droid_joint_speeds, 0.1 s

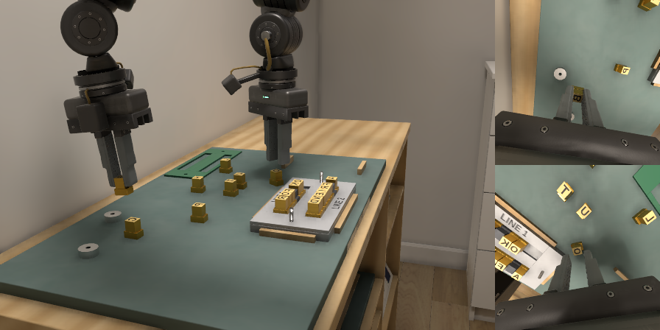R joints 102 8 -116 99 -64 8 -60, 497 -74 70, 0 0 -100, 87 -50 0, 23. L joints 99 8 -122 55 -72 31 52, 634 182 90, -12 -3 -99, -99 -7 12, 15. Torso joints 741. Base. Camera 165 732 307, 42 -86 -28, -90 -43 -3

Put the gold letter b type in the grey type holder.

[-0.17, -0.03, -0.07, -0.12, 0.07, -0.11, -0.07, 0.79, 0.00, -0.01, -0.01, -0.03, 0.00, 0.02, -0.02, 1.00, -0.001, 0.000, 0.000, 0.00]
